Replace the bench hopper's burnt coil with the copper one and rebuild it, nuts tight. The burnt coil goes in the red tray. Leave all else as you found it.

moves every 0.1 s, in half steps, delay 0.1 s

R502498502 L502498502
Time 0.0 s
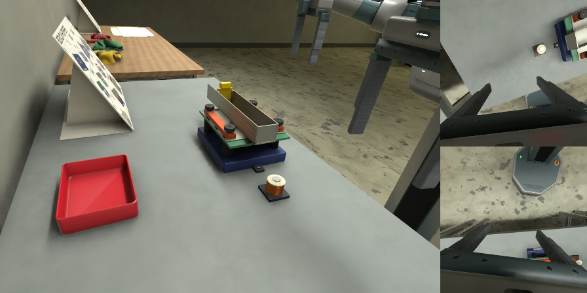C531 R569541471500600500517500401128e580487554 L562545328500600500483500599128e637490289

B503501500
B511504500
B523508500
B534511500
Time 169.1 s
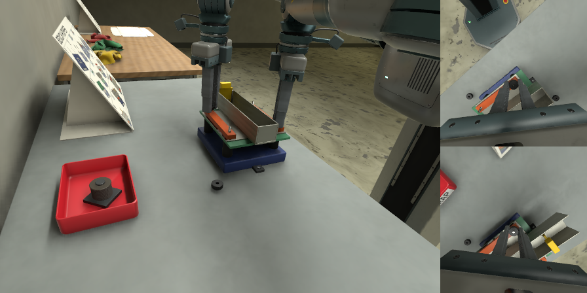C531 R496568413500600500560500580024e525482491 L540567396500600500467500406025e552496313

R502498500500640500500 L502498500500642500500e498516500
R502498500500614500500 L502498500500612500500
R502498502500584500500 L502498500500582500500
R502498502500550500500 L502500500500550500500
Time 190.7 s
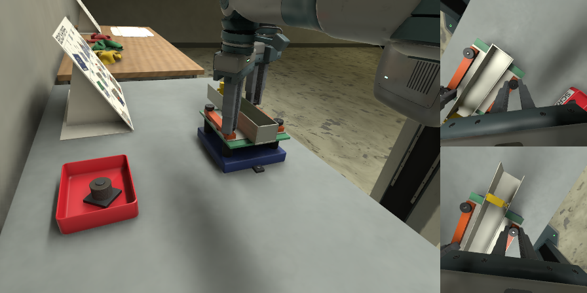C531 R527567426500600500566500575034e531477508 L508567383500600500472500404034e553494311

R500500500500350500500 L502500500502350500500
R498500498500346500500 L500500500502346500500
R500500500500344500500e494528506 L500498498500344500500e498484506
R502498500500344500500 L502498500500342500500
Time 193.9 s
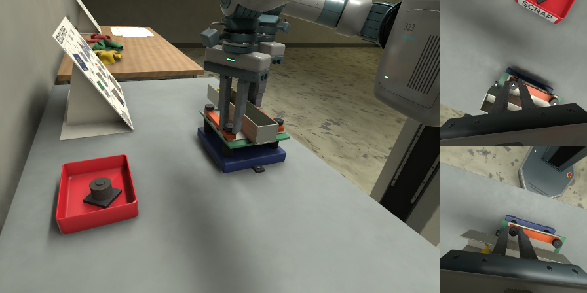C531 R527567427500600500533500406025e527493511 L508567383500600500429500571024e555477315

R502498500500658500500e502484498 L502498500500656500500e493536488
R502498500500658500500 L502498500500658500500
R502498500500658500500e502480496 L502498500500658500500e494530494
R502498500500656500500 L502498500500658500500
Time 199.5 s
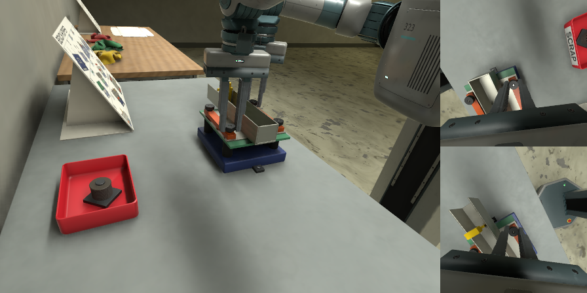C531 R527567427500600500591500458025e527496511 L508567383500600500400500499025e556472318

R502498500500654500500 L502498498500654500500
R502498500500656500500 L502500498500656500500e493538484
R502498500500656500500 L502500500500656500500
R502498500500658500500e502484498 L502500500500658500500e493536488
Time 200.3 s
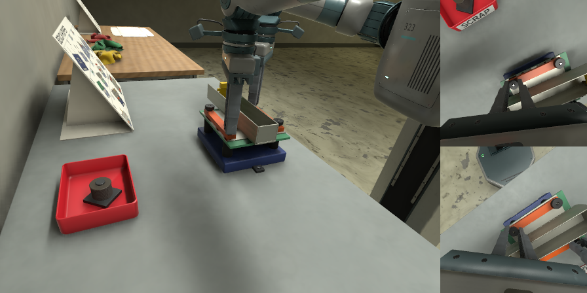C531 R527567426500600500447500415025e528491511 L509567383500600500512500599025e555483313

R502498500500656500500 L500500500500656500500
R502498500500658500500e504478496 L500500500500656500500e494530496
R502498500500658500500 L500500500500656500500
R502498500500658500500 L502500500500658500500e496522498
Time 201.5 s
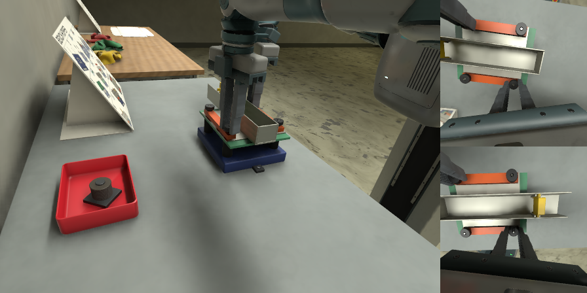C531 R527567426500600500498500600025e530481509 L508567383500600500545500411025e553493311

R504498500500654500500 L502500500500654500500
R504498500500618500500 L502500500500618500500
R504498500500570500510 L502500500500570500510
R504498500500494500508e500500498 L502498500500494500509e498498502
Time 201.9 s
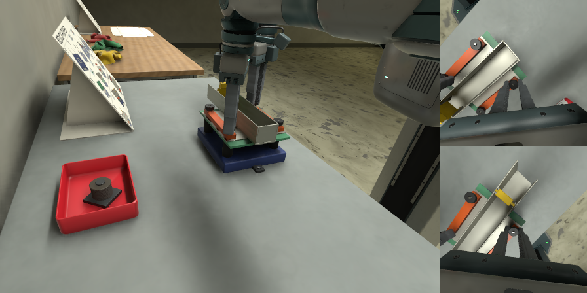C531 R527567427500600500568500573025e530478508 L508567383500600500470500404026e553496311

R504498500500426500500e496510500 L504498500500426500500e500490504
R502498500500378500500 L504496500500378500500
R500498500500354500500 L504498500500354500500e502484502
R500498498500346500500 L502498500500346500500
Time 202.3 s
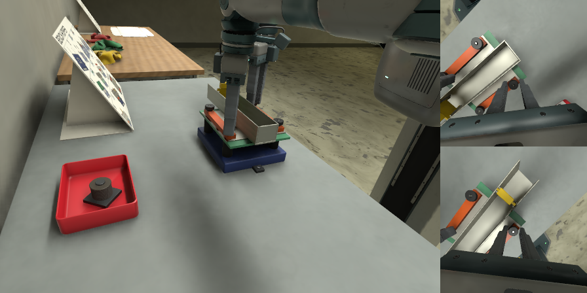C531 R527567427500600500538500593033e530480509 L509567383500600500506500400034e553494311

R502500500500344500500e494526504 L502498500500344500500
R502498500498344500500 L502498500500344500500
R502498500500344500500 L502498500500344500500e500482506
R502498500500344500500 L502498500500344500500
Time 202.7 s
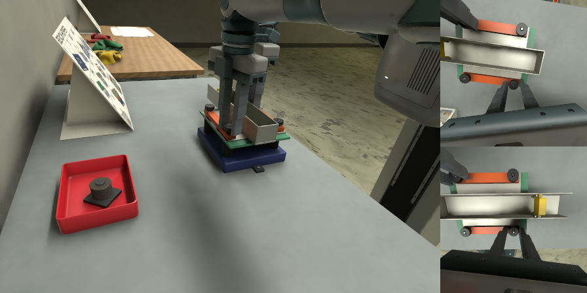C531 R527567427500600500456500590033e529484510 L508567383500600500579500438034e554491311

R502498500500342500500e494522502 L502498500500342500500
R502498500500342500500 L502498500500342500500
R502500500498342500500 L502498500500342500500e500478510
R502498500498344500500 L502498500500344500500
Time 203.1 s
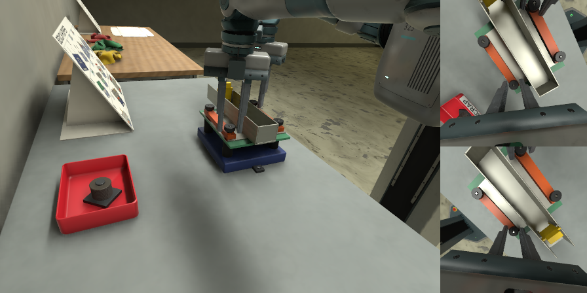C531 R527567427500600500403500525033e528487510 L508567383500600500598500519034e554488312

R502498500500344500500e496520502 L502498500500344500500
R502498500500344500500 L502498500500344500500
R502498498500342500500 L502498500500344500500e502474510
R502500498500342500500 L502498500500342500500
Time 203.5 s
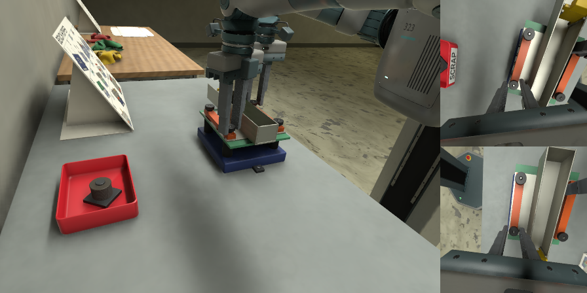C531 R527567426500600500417500444033e528490511 L508567383500600500550500586034e554484313

R502500500500344500500e496520498 L502496500500342500500
R502498500500344502500 L502498500500342500500
R502498500500344502500e498514500 L502498500500344500500e503474512
R504498500500342500500 L502498500500344502500
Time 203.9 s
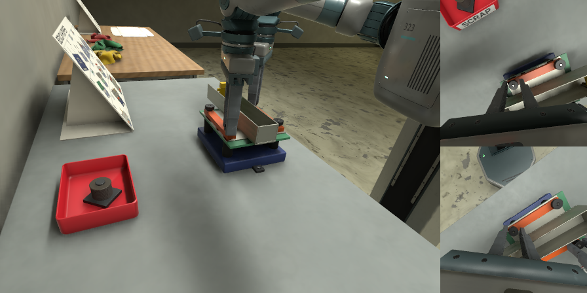C531 R527567426500600500488500401033e527493511 L508567383500600500468501595034e555480315

R502498500500342500500 L502498500502344502500e505468514
R502498500500344500500 L502498500502344500500
R502498500500344500500e498512502 L502498500502344500500
R502498500500344502500 L502498500500344500500e505466522
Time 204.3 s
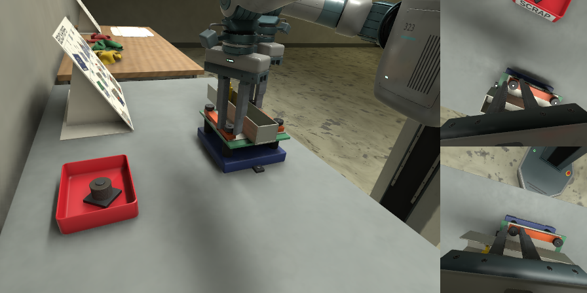C531 R527567426500600500567500426033e527495511 L508567383500600500408500538034e556474317

R502498500500372502500 L502498500500372500500
R502498500500418502481 L502498498500418500481
R502500500500490500500 L504498500500490500500
R502500500500562500500 L502498498500562500500
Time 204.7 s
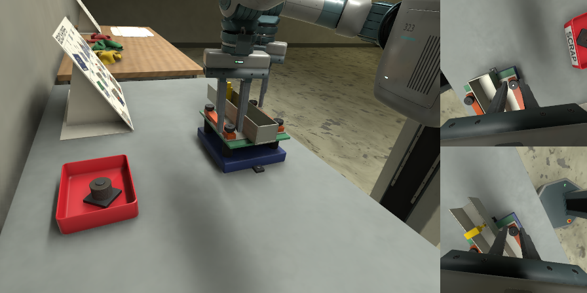C531 R527567427500600500598500481025e527496511 L508567383500600500403500475025e556470319

R502500500500614500500 L502498498500614500500e493532484
R502500500500642500500 L502498498500640500500
R502500500500650498500e500486496 L502498498500650500500e493536486
R502500500500654498500 L502498498500654500500
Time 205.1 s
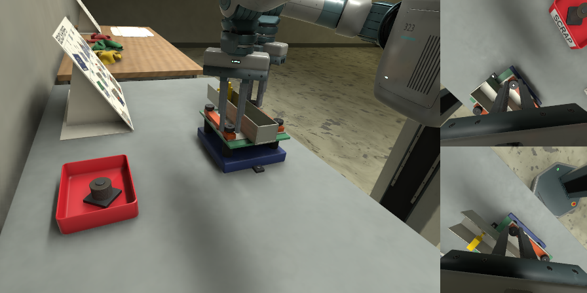C531 R527567427500600500573500431024e527495511 L509567383500600500405500531025e556475317

R502500500500654498500 L502498498500654500500e493536486
R502500500500656500500 L500498498500654500500
R502500500500656500500e502486498 L500498500500654500500e494532490
R502500500500656500500 L500498500500654500500
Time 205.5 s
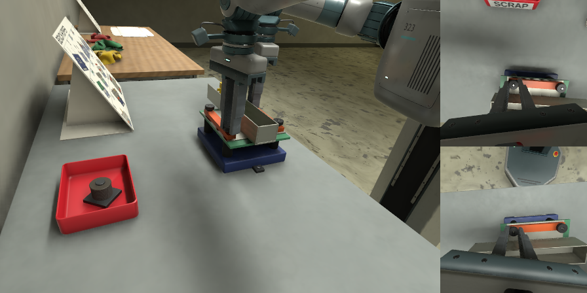C531 R527567426500600500497500400024e527492511 L509567383500600500459500591025e555481314

R502500500500654500500 L500498500500656500500e496530492
R502500500500654500500e502484498 L500498500500656500500
R502500500500654500500 L500498500500656500500
R502500500500654500500 L500498500500654500500
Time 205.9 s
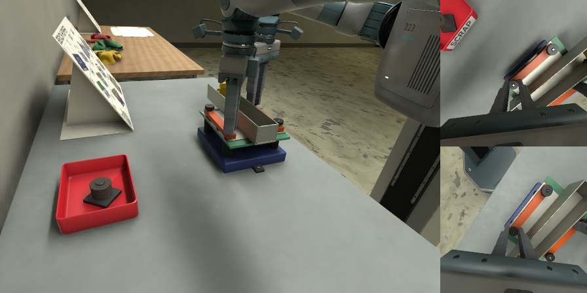C531 R527567426500600500424500435024e528489510 L509567383500600500541500591025e554485313

R502500500500656500500e502484498 L500498500500654500500e496526496
R502500500500656500500 L500498500500654500500
R502500500500656500500 L500498500500656500500
R502500500500654500500e504480496 L502498502500656500500e496522498
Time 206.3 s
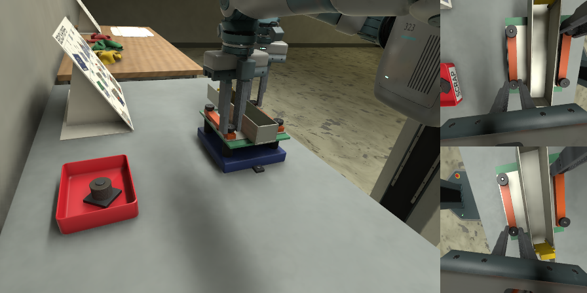C531 R527567426500600500401500515024e528487510 L509567383500600500595500530025e554489312

R502500500500654500500 L502498502500654500500
R502500500500654500500 L502498502500654500500
R504500500500654500500 L502498502500654500500e496520500
R504500500500656500500e504480494 L502498502500656500500
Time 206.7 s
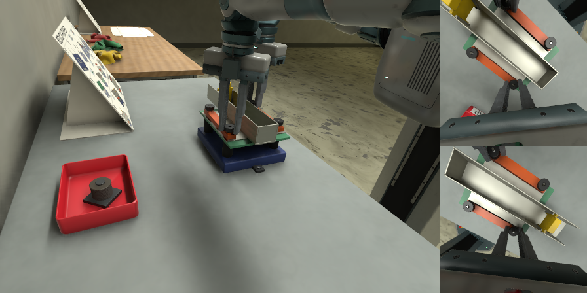C531 R527567426500600500445500583024e529484510 L508567383500600500586500449025e553492311

R504500500500656500500 L502498502500656500500
R504500500500658500500 L502498500500656500500e498518498
R502500500500658500500 L502498500500656500500
R502498500500654500500e504478492 L502498500500654500500
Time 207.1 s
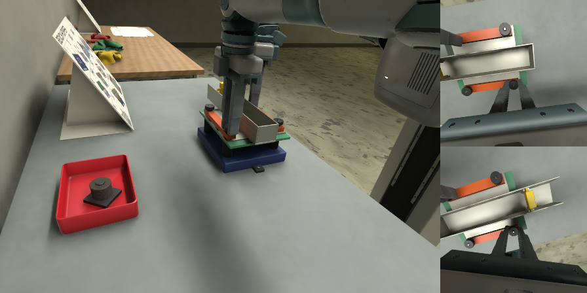C531 R527567426500600500525500597025e530480509 L508567383500600500520500402024e553494311

R500498500500644500500 L502498500500646500500
R502498500500626500500 L502498500500626500500
R502498500500594500500 L502498500500594500500
R502498500500562500500 L502498500500562500500e498506502
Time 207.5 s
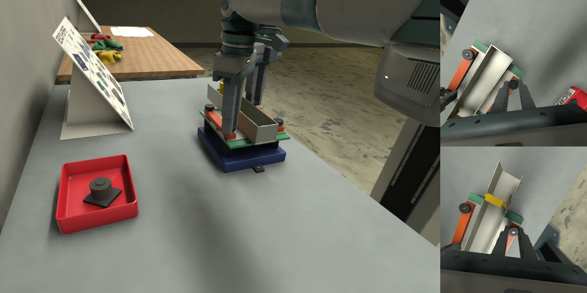C531 R527568426500600500584500554025e531477508 L508567383500600500448500414025e553497311

L504498500500536500500
hold
hold
hold
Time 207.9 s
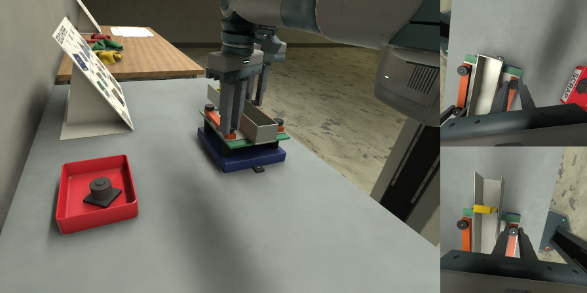C531 R527568426500600500593500538024e531476508 L508567383500600500432500426025e553497311

R502498500500504500500
hold
R502498500500504500517 L502498500500502500517
hold
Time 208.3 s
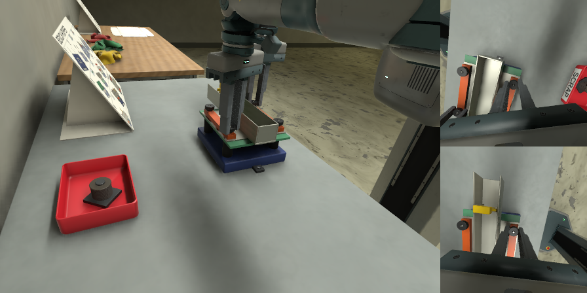C531 R527568426500600500593500537041e531476508 L508567383500600500432500427034e553497310

hold
hold
R502488500 L502488500
R502466500500498500500e508480498 L502468498
R498442508500484500512 L506442490500486500512
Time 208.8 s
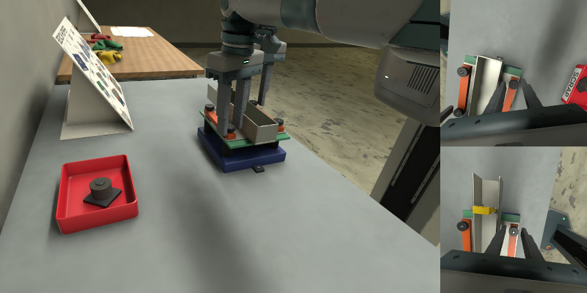C531 R527567426500600500593500536041e531475508 L508567383500600500431500427042e553496311

R491424526500458500500 L515424473500458500500
R482412549500428500517e523500557 L524410451500426500521e532444463
R473402569500402500500e518542579 L533402430500402500500e546436444
R452386580498390506511e518554587 L542390420502390500508e557428437
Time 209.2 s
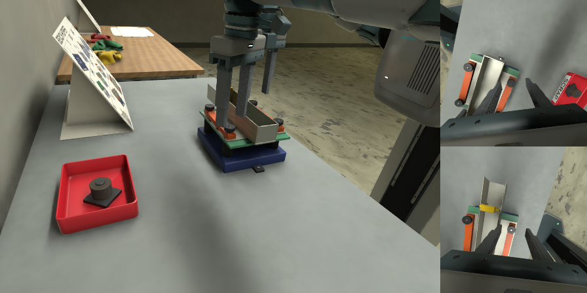C531 R526557431502600500582499557071e535474516 L510556378499600500451500413072e557488305

R466406584500396504500e517550575 L540406420500396498500e555440441
R471428573502412502500e519530557 L533426430500412498500e548454452
R482454547502442502500e514512533 L522454455500442498500
R491476524
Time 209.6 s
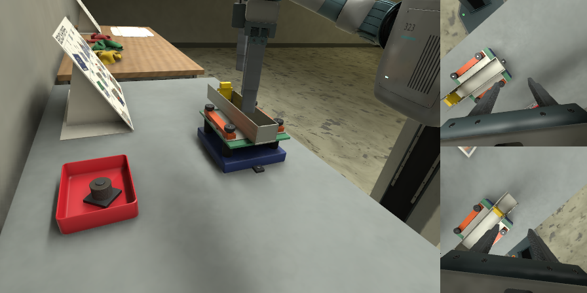C531 R520542443500600500541500591080e538480526 L516542367499600500503500400080e566479297

hold
hold
R502498502500500500500
hold
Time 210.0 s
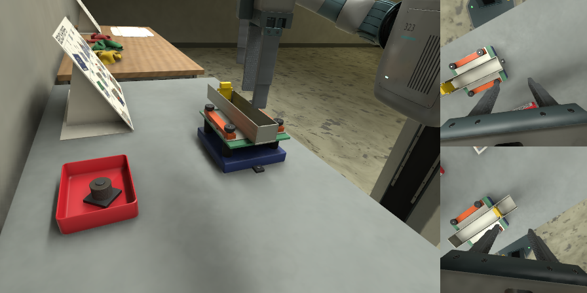C531 R519540445500600500532500595080e538480527 L516540365500600500512500401080e566479296

hold
hold
hold
hold
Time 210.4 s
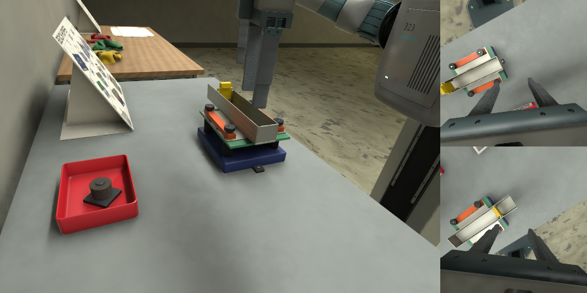C531 R519540445500600500533500595080e538480527 L516540365500600500512500401080e566479296

hold
hold
hold
hold
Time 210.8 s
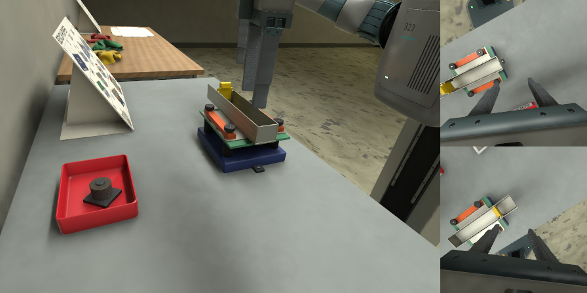C531 R519540445500600500533500595080e538480527 L516540365500600500512500401080e566479296

hold
